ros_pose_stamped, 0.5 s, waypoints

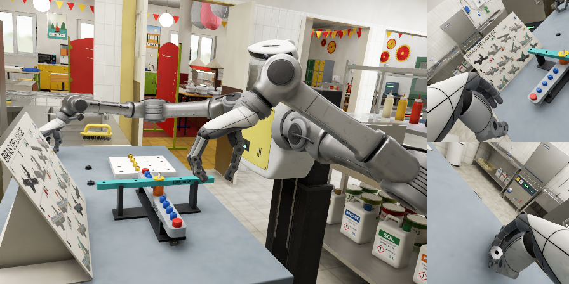R 826 -431 18, 0 0 -100, 94 35 0, 21, tips 16 33 134, 26 70 135, 7 71 135, -11 43 68. L 467 450 220, 0 0 -100, -97 26 0, 36, tips 14 -24 134, 25 -77 135, 7 -77 135, -11 -77 131. Base. Camera 742 1064 440, -38 -90 -23, -92 37 9
right_pose: {position: {x: 0.8263, y: -0.4306, z: 0.0181}, orientation: {x: -0.570, y: -0.821, z: 0.000, w: 0.001}}
right_gripper: {position: 0.0214}
right_thumb: {thumb_x: 0.0157, thumb_y: 0.0332, thumb_z: 0.1340}
right_index: {index_x: 0.0260, index_y: 0.0705, index_z: 0.1354}
right_middle: {middle_x: 0.0066, middle_y: 0.0711, middle_z: 0.1353}
right_ring: {ring_x: -0.0107, ring_y: 0.0434, ring_z: 0.0685}
left_pose: {position: {x: 0.4675, y: 0.4501, z: 0.2201}, orientation: {x: 0.609, y: -0.793, z: -0.001, w: 0.001}}
left_gripper: {position: 0.0363}
left_thumb: {thumb_x: 0.0143, thumb_y: -0.0242, thumb_z: 0.1338}
left_index: {index_x: 0.0248, index_y: -0.0767, index_z: 0.1354}
left_middle: {middle_x: 0.0066, middle_y: -0.0767, middle_z: 0.1353}
left_ring: {ring_x: -0.0111, ring_y: -0.0770, ring_z: 0.1313}
base: {forward: 0.0000, left: 0.0000, turn_left: 0.000}

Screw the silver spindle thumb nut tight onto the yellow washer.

right_pose: {position: {x: 0.8129, y: -0.3945, z: 0.0677}, orientation: {x: -0.556, y: -0.831, z: 0.000, w: 0.001}}
right_gripper: {position: 0.0066}
right_thumb: {thumb_x: 0.0167, thumb_y: 0.0492, thumb_z: 0.1300}
right_index: {index_x: 0.0248, index_y: 0.0628, index_z: 0.1336}
right_middle: {middle_x: 0.0064, middle_y: 0.0622, middle_z: 0.1322}
right_ring: {ring_x: -0.0107, ring_y: 0.0445, ring_z: 0.0624}
left_pose: {position: {x: 0.4674, y: 0.4503, z: 0.2200}, orientation: {x: 0.609, y: -0.793, z: 0.000, w: 0.001}}
left_gripper: {position: 0.0365}
left_thumb: {thumb_x: 0.0144, thumb_y: -0.0241, thumb_z: 0.1335}
left_index: {index_x: 0.0249, index_y: -0.0768, index_z: 0.1355}
left_middle: {middle_x: 0.0066, middle_y: -0.0765, middle_z: 0.1350}
left_ring: {ring_x: -0.0111, ring_y: -0.0771, ring_z: 0.1316}
base: {forward: 0.0001, left: -0.0001, turn_left: 0.000}
